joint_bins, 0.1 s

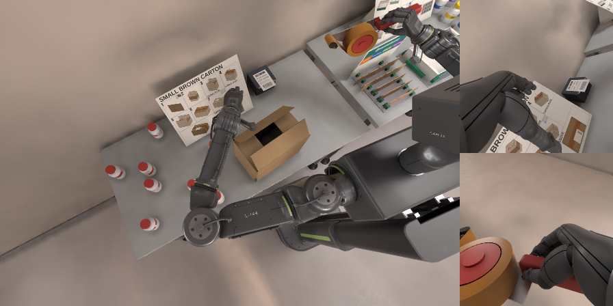R joints -12 70 15 111 3 26 66, 514 -321 427, 77 52 -35, 20 33 92, 16, tips 12 22 105, 17 50 105, 3 50 105, -11 50 102, -25 49 92. L joints 97 88 -95 128 77 -35 17, 478 265 342, 29 -17 -94, -81 47 -34, 81, tips 13 10 103, 18 -89 104, 4 -89 106, -11 -90 102, -23 -87 86. Torso joints 790. Base. Camera 69 411 1061, 32 -6 -95, -38 -92 -8

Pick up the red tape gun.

131 132 126 117 126 147 125 2 128 128 128 128 127 127 128 127 127 128 128 128 128 128 128 128 128 128 128 128 128 128 255 128 128 128 128 128 128 128 128 128 128 128 128 128 128 128 128 128 128 128
